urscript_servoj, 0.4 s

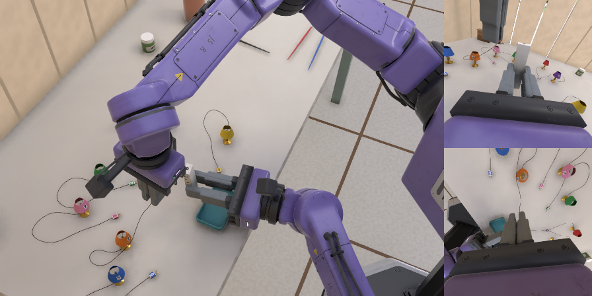R joints -52 142 -124 86 82 103 -33, 562 -239 114, 4 -9 -100, 62 -78 9, 7. L joints 51 -5 99 93 -46 64 64, 486 -261 71, 80 -59 -3, -59 -80 11, 19. Torso joints 591. Camera 590 196 774, -20 -58 -79, -94 33 -1
servoj([-0.9154, 2.4791, -2.1682, 1.5017, 1.4300, 1.7994, -0.5727]) # right
rq_move(237) # right
servoj([0.8927, -0.0789, 1.7221, 1.6154, -0.8101, 1.1199, 1.1189]) # left
rq_move(203) # left
set_torso([0.591])

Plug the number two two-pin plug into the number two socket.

servoj([-0.9491, 2.4799, -2.1673, 1.4640, 1.3975, 1.8693, -0.0251]) # right
rq_move(255) # right
rq_move(255) # left
